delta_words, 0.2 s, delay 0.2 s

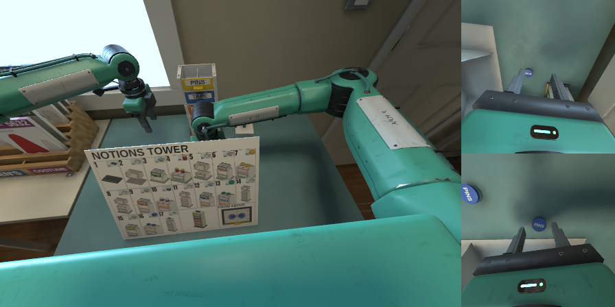R -73 536 362, 0 100 1, 96 0 26, 56. L -285 428 442, 0 100 -2, -3 2 100, 55. Base. Head -6 54. Camera 586, 0 81 58, 100 0 0

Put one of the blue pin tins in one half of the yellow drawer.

R right 0 L left 3 down 27 near 1 cw 2 B500500500 E500500
